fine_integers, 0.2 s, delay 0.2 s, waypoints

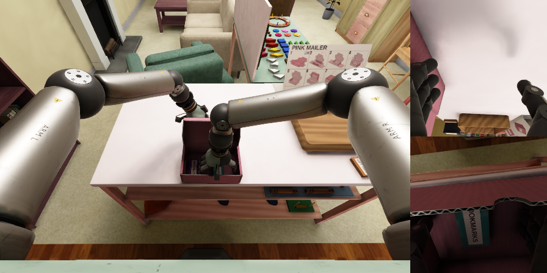R 477 -48 822, 3 0 -100, 3 100 1, 119, tips 0 -73 143, 23 63 147, 0 63 147, -23 64 147. L 665 -11 863, 0 -46 -89, 100 -2 1, 109, tips 0 64 145, 23 -63 147, 0 -63 147, -23 -63 147. Base. Head 0 52. Camera 132 0 1486, 62 0 -79, 0 -100 0
47746,-4802,82183,465,31161,75,11872,0,-7324,14333,2303,6321,14697,0,6319,14686,-2303,6398,14684,66535,-1147,86332,19761,19297,-4774,10918,0,6401,14540,2303,-6255,14722,0,-6287,14681,-2303,-6258,14686,0,0,0,-2,9015

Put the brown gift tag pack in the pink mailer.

47752,-4779,82104,468,31164,54,11077,0,-6510,14511,2303,6385,14682,0,6403,14675,-2303,6304,14682,66537,-1197,86352,19764,19302,-4773,10887,0,6437,14530,2303,-6216,14721,0,-6181,14669,-2303,-6337,14686,-2,-4,-2,-19,9015
